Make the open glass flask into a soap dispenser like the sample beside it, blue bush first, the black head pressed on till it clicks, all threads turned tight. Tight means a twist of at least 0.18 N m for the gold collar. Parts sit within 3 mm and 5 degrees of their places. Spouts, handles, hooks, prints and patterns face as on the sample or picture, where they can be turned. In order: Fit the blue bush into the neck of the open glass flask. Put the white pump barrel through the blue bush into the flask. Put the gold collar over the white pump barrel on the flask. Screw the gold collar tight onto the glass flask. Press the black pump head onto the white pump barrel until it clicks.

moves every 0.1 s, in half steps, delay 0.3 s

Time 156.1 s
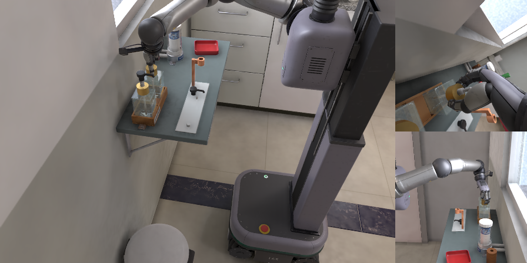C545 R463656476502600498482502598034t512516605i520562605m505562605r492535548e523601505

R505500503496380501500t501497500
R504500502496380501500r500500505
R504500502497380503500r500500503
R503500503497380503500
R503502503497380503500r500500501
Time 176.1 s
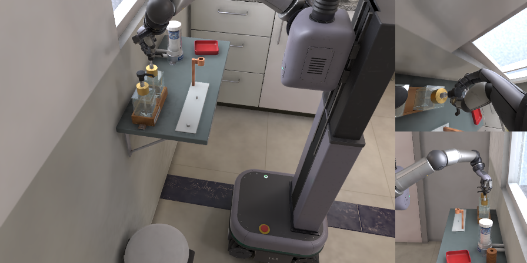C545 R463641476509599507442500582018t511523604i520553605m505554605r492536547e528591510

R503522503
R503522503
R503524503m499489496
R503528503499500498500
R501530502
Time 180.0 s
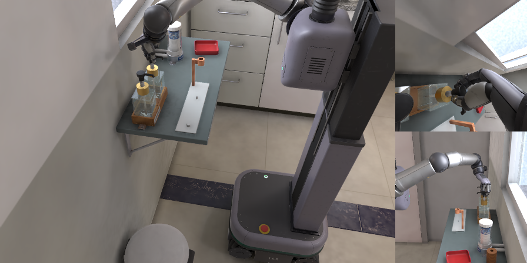C545 R464646476510599506455499589012t511526604i520551605m505551605r492536547e526594507

Rt501486501i499521499r500499504
Ri500511500r500499505
Rt501496500i500502500r500499504
Ri500497500r500499504
hold
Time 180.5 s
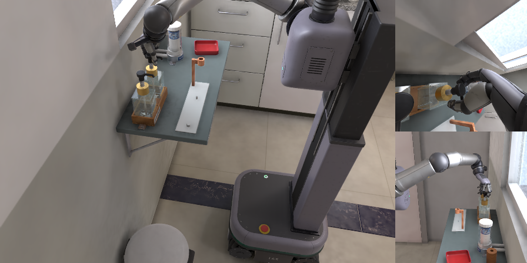C545 R464646476510599506455499589043t512512605i520569605m505567605r492535550e526594507

Ri500499500
hold
R503500503
hold
R503496503
R503492503
R503476503
R503454503
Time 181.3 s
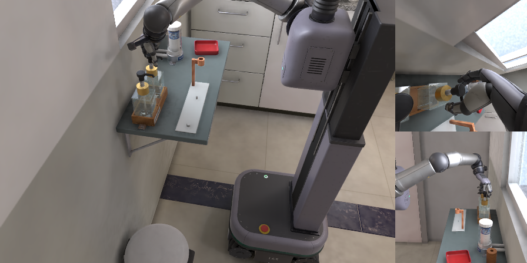C545 R464646476510599505455499589050t513508605i520571605m505571605r492534555e526594507

R517428501
R541408496e530452482
R563406493e542436487
R576420489e549432486
R567450492e543446486
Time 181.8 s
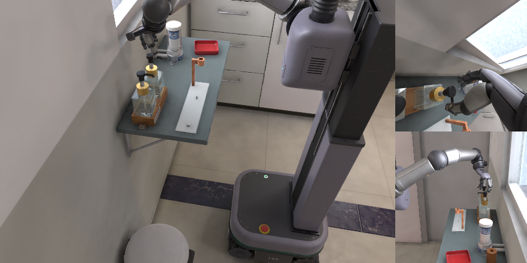C545 R465637475510599505455499589050t513508605i520571605m505571605r492534555e528591506

R549480495e528468486
R528500499e511488485
hold
hold
hold
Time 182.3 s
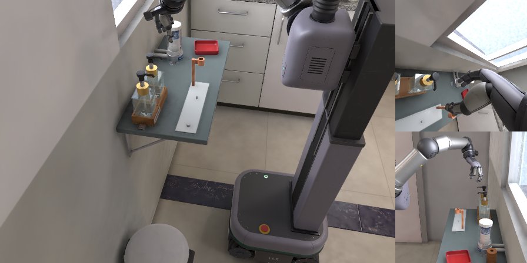C545 R478624473509599506455499589050t513508605i520571605m505571605r492534555e537578507

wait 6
R483512507497504503500t500502500i500499500m500499500
R460524512497506505500t500510499i500495500m500496499r500500499
R441538517495510510500t500502500i500499500m500499500r500500501
R436546519495512512500t501511499i500494500m500494500r500500499
R445550516495512512500t500498500i500499500m500499501r500500501
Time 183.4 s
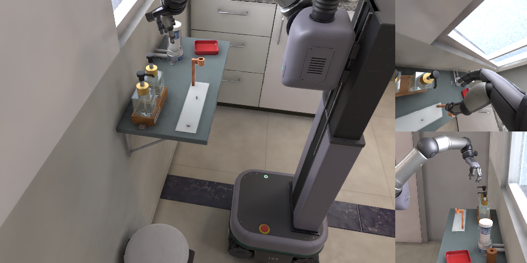C545 R478624473509599505455500589049t513509605i520571605m505571605r492534555e538577508

R459550514495510512500
R478546508
R490540506498504504500
R498534504
R503530503t500499500
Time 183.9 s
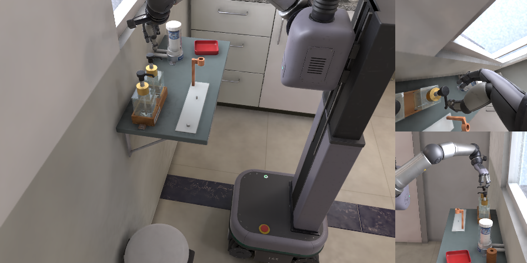C545 R465633476502600501462500593039t513515604i520566605m505566605r492534555e532585505

R504526502
R505524503
hold
hold
R503502503
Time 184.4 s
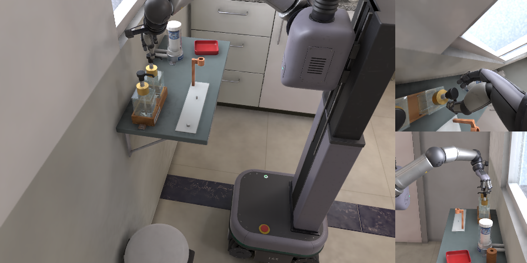C545 R463641476501600500464500593042t513512604i520567605m505567605r492534556e530588506

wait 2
Rt500508500i500492500m500491500
Rt500512500i500488500m500488500
Rt500512500i500488500m500487500
Rt500510500i500489500m500491500
Rt500508500i500495500m500497500
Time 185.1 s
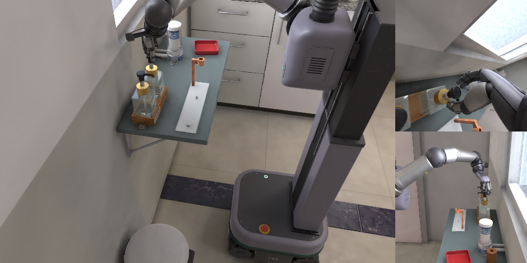C545 R463643476501600500464500593036t513515604i520563605m505563606r492534556e529588506

Rt501504499i499498499m500497498r500500499
Rt501511497i499495498m500494497r500500497
Rt502516494i498492497m499491496
R503502503500494500500
R503502503503486500500t502518494i499489497m499489496r500500498
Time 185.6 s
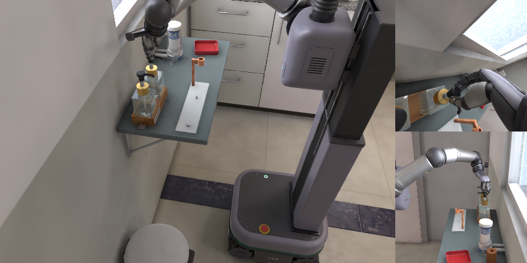C545 R463642476501600500464500593020t512523605i520555606m505555606r492534556e529588506

R504502502506480500500i499489497r500500498
R503502500506478500500r500500498
R503502500506482500500r500500498
R503502500503490500500
Rt500518494r500500498
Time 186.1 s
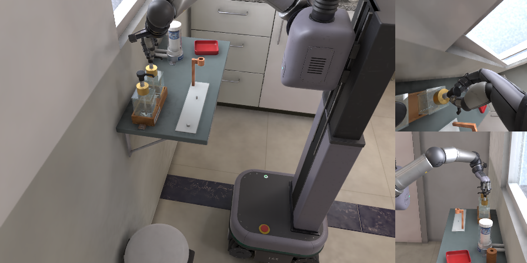C545 R463643476501600502457498590017t513524604i520554605m505553605r492534552e530588507

hold
hold
Rr500501498
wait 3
Rr500501499
hold
hold
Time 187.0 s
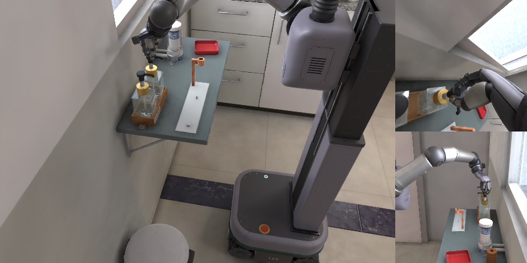C545 R463643476500600504451496587017t513524604i520554605m505553605r492535547e530587507

R503502503500496500500
R503502503500492500500
R503502503500492500500
Rt499518494m501491497
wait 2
R503500503t500509498i499495499m499495498
Rt501500500i499500500m499500500
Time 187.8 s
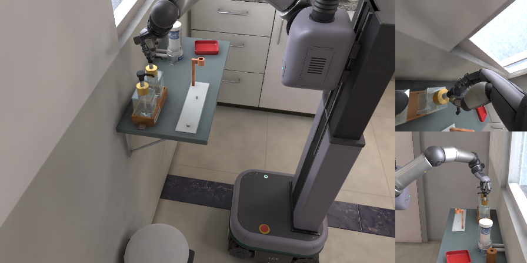C545 R463643476500600504448496585017t513524604i520554605m505553605r492536547e531586508

R503498503t501498500i500502500m499501500
Rt501497500i500503500m500502500
R504496502t500497500i500504500m500503500
R504492502t500493500i500508500m500509499r500499502
R507474502t500487500i500513500m500515499r500499504
R514450501t500489500r500499504
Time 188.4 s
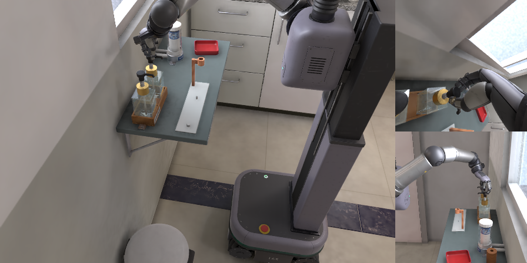C545 R463642476500600504448496585023t513521604i520557606m505556606r492536547e531586508

R537426497r500499505
R560416493m500502500r500499505
R571426490
R570446492r500500503
R553474494
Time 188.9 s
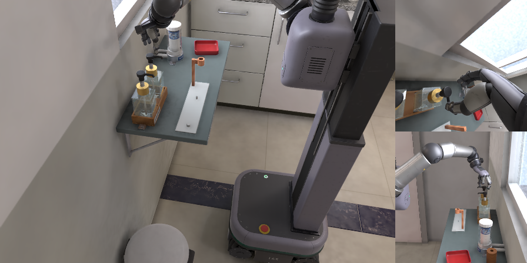C545 R466633475500600504448496585049t513509604i520570606m505571605r492534552e533583509

R534496497
hold
hold
hold
hold
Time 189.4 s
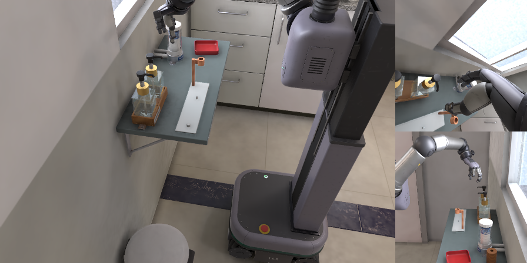C545 R478624473500600504448496585050t513508604i520570606m505570605r492534556e540575512

hold
hold
hold
hold
R503502503
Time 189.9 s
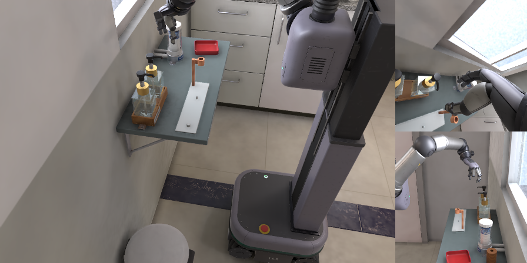C545 R478624473500600504448496585050t513508604i520570606m505570605r492534556e540575512

hold
hold
hold
hold
hold
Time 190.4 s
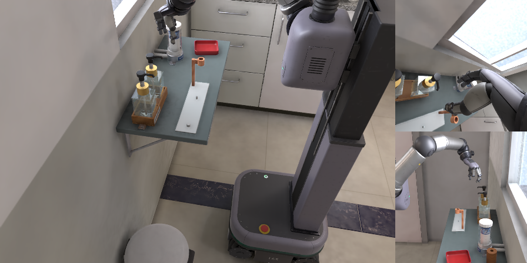C545 R478624473500600504448496585050t513508604i520570606m505570605r492534556e540575512

done
